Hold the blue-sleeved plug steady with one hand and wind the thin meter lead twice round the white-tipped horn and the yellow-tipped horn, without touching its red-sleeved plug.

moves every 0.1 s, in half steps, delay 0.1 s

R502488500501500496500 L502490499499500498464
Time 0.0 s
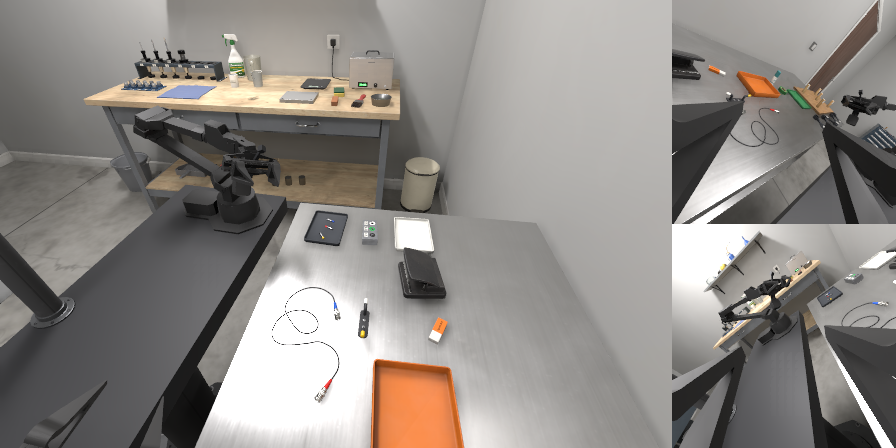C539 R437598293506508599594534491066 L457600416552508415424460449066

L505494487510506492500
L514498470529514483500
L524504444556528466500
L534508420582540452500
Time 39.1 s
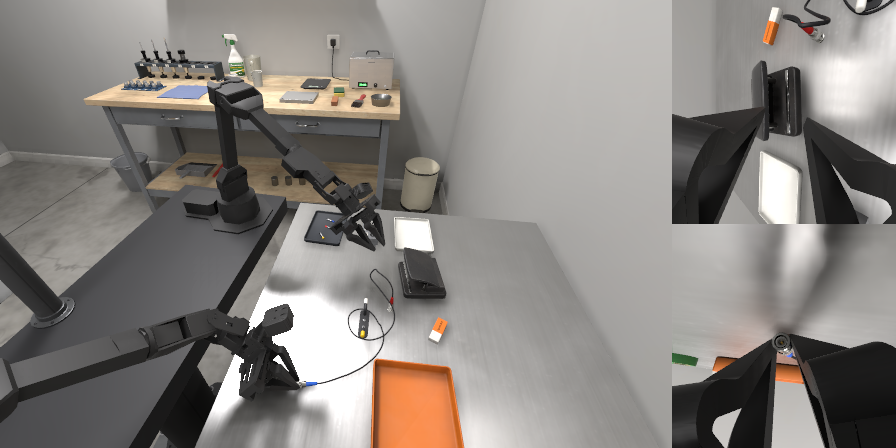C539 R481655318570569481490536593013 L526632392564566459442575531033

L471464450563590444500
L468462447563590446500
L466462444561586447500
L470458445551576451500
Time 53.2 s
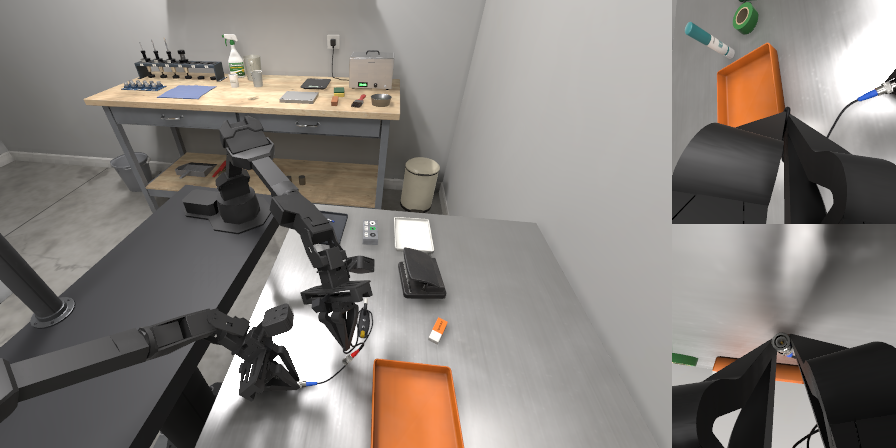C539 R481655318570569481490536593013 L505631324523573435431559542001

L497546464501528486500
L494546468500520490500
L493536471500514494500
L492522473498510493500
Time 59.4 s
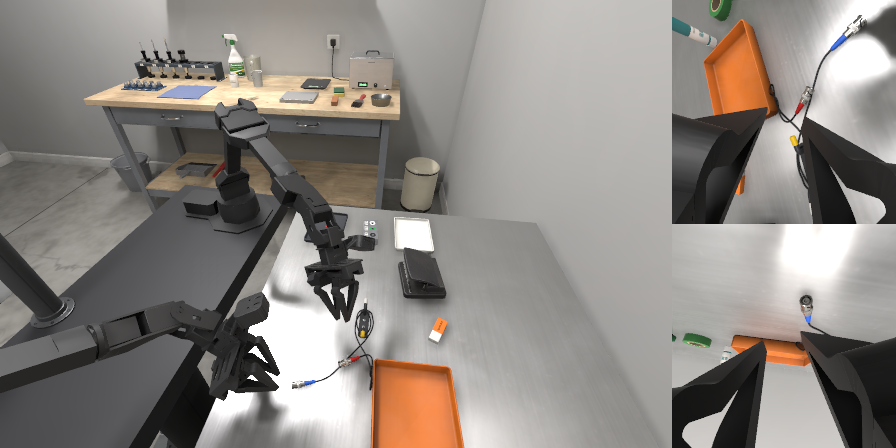C539 R473640313571569486483536592030 L503630342524576439438560551029

R427396455505466495500 L502390616494474492500
R420396447505462495500 L502398608494476492500
R417400442505462495500 L501414595495480495500
R426408442507466496500 L500436566495486495500
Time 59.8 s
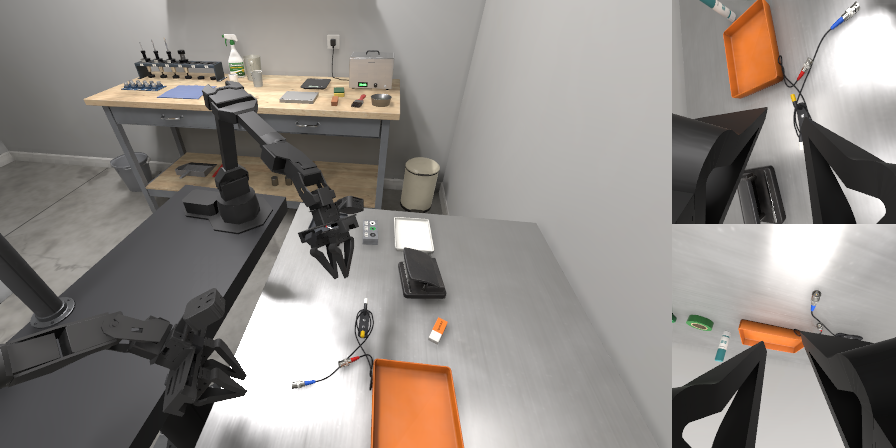C539 R461627306572569499466537587030 L502618359532576443433561542029

R441422448507474496500
R464444464507484498500 L500464516
hold
hold
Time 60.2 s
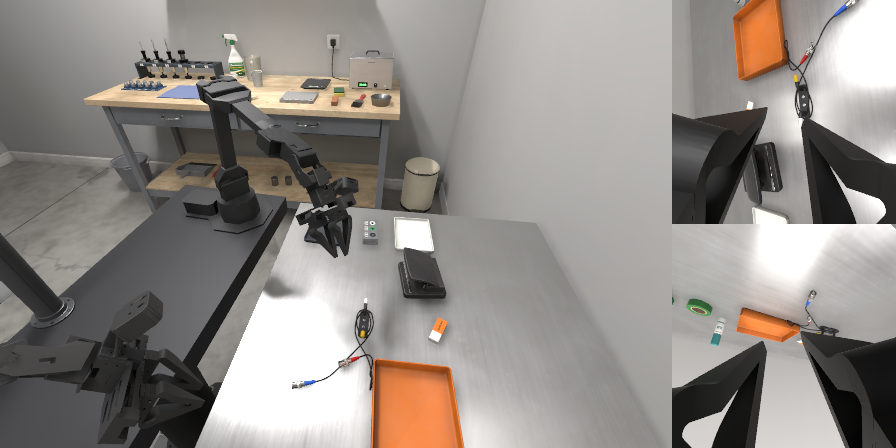C539 R451617298571569512452536580030 L502613367535575445431561539029

hold
hold
R501480496
R501480496503500495500
hold
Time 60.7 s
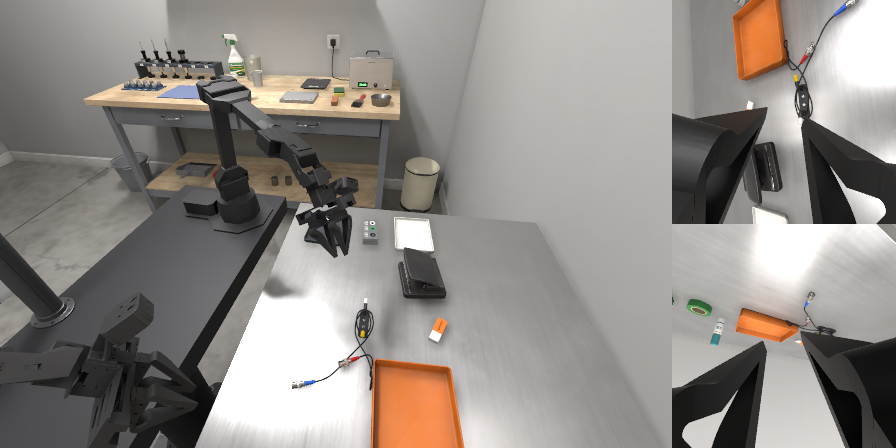C539 R450616297571570513451535580030 L502613367535576445431561539029

hold
hold
hold
hold
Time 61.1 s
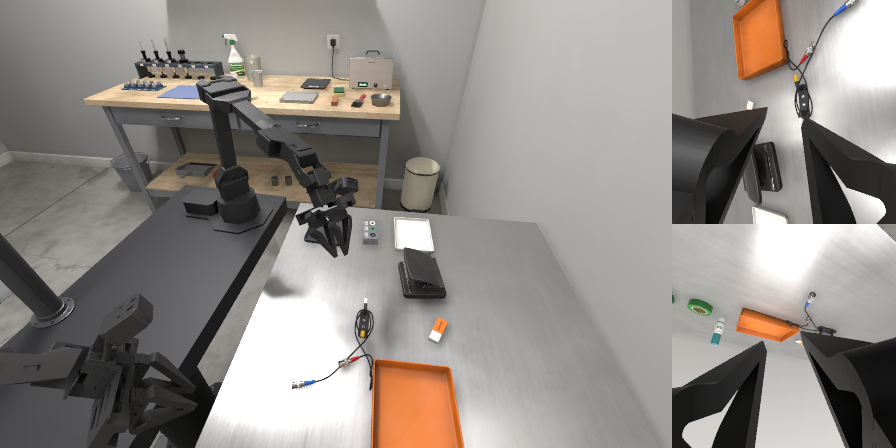C539 R450616297571570512451535580030 L502613367535576445431561539029

hold
hold
hold
hold
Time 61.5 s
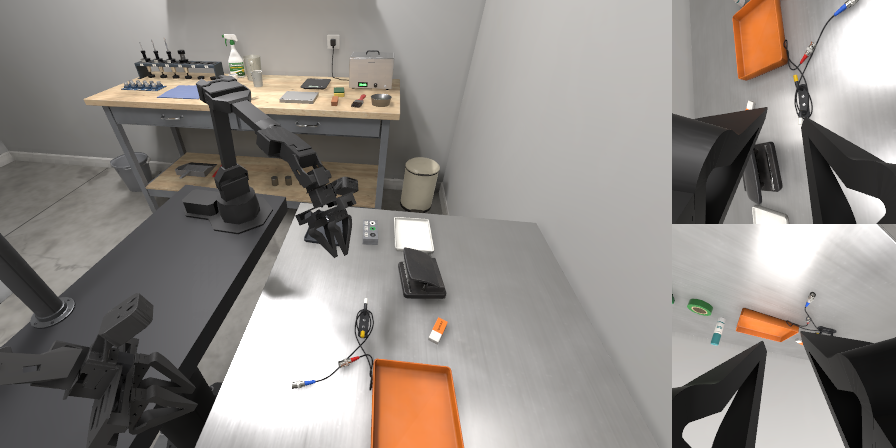C539 R450616297571570512451535580030 L502613367535576445431561539029

done
